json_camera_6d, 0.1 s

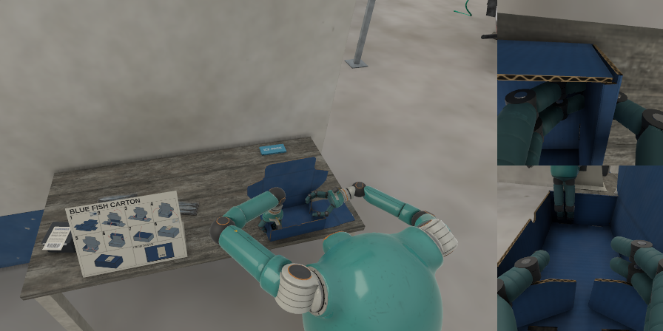R 293 192 1476, -94 35 -3, -29 -75 60, 62, tips 0 -40 146, 12 39 147, -12 39 146. L 96 291 1447, -7 72 69, -96 14 -24, 3, tips 0 20 144, 12 -1 141, -12 0 144. Base. Camera 1236, 2 -73 -69
{"right": {"position": [0.293, 0.192, 1.476], "rotation": [-0.188, -0.570, -0.800, -0.291, -0.746, 0.599], "gripper": 0.062, "thumb": [0.000, -0.040, 0.146], "index": [0.012, 0.039, 0.147], "middle": [-0.012, 0.039, 0.146]}, "left": {"position": [0.096, 0.291, 1.447], "rotation": [0.269, 0.682, -0.680, -0.961, 0.138, -0.241], "gripper": 0.003, "thumb": [0.000, 0.020, 0.144], "index": [0.012, -0.001, 0.141], "middle": [-0.012, 0.000, 0.144]}, "base": [0.000, 0.000, 0.000]}

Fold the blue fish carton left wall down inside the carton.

{"right": {"position": [0.294, 0.202, 1.482], "rotation": [-0.180, -0.562, -0.807, -0.292, -0.753, 0.589], "gripper": 0.067, "thumb": [0.000, -0.045, 0.146], "index": [0.012, 0.039, 0.147], "middle": [-0.012, 0.038, 0.147]}, "left": {"position": [0.096, 0.299, 1.454], "rotation": [0.269, 0.676, -0.686, -0.961, 0.140, -0.239], "gripper": 0.000, "thumb": [0.000, 0.002, 0.137], "index": [0.012, 0.006, 0.139], "middle": [-0.012, 0.011, 0.138]}, "base": [0.000, 0.000, 0.000]}
